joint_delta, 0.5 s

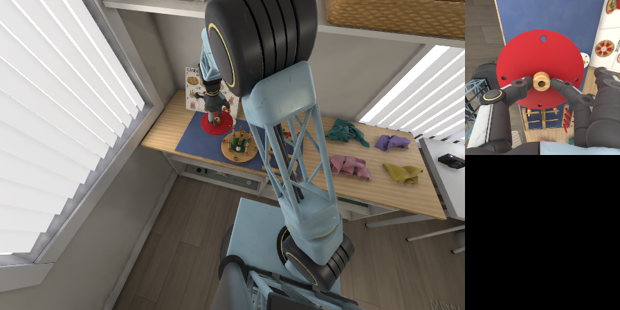R joints -55 34 -17 98 10 47 39, 581 470 253, 6 1 -100, 99 -8 6, 30, tips 0 -29 175, 30 104 172, 0 24 178, -30 104 172. Torso joints 524. Base. Camera 5 222 899, 49 13 -86, 26 -96 0

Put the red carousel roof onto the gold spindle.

R474438384591529511726485t500519493i500494502m500472488r500495502 T499 B500500500
